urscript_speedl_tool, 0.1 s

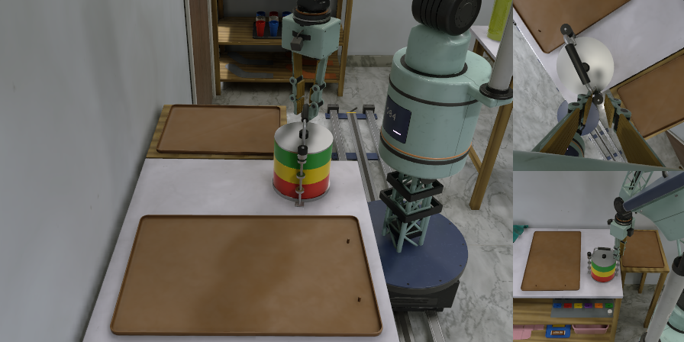R 130 675 1212, 0 100 0, -78 0 63, 32. Base. Camera 867, 0 59 81, 100 0 0

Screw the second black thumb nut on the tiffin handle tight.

speedl(in_tool([0.000, 0.000, -0.065, 0.00, 0.00, 0.00]), a=5)
rq_move(209)
set_base([0.000, 0.000, 0.00])
